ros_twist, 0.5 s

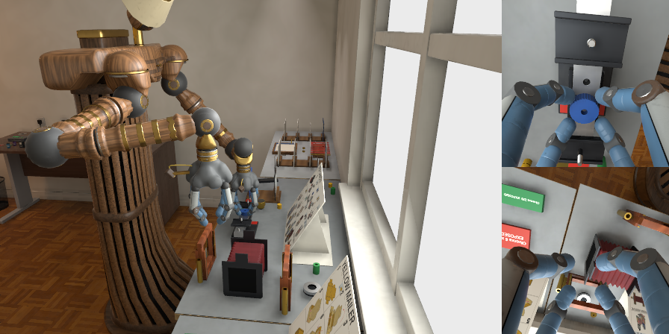R 457 -581 320, 0 0 -100, 46 89 0, 44, tips 0 -32 179, 32 0 179, 0 32 179, -32 0 179. L 472 -100 103, -1 0 -100, -65 -76 1, 43, tips 0 31 179, 31 0 179, 0 -32 179, -31 0 179. Base. Camera 728 -1551 835, -14 93 -34, 99 14 -2

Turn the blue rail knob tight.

right_twist: {linear: {x: 0.000, y: 0.000, z: 0.000}, angular: {x: 0.00, y: 0.00, z: 0.00}}
right_gripper: {position: 0.044}
right_thumb: {thumb_x: 0.000, thumb_y: 0.000, thumb_z: 0.000}
right_index: {index_x: 0.000, index_y: 0.000, index_z: 0.000}
right_middle: {middle_x: 0.000, middle_y: 0.000, middle_z: 0.000}
right_ring: {ring_x: 0.000, ring_y: 0.000, ring_z: 0.000}
left_twist: {linear: {x: 0.001, y: 0.001, z: -0.002}, angular: {x: 0.01, y: -0.01, z: 0.33}}
left_gripper: {position: 0.015}
left_thumb: {thumb_x: 0.000, thumb_y: -0.037, thumb_z: -0.022}
left_index: {index_x: -0.053, index_y: 0.000, index_z: -0.034}
left_middle: {middle_x: 0.000, middle_y: 0.051, middle_z: -0.033}
left_ring: {ring_x: 0.051, ring_y: -0.001, ring_z: -0.031}
cmd_vel: {linear: {x: 0.000, y: 0.000}, angular: {z: 0.000}}
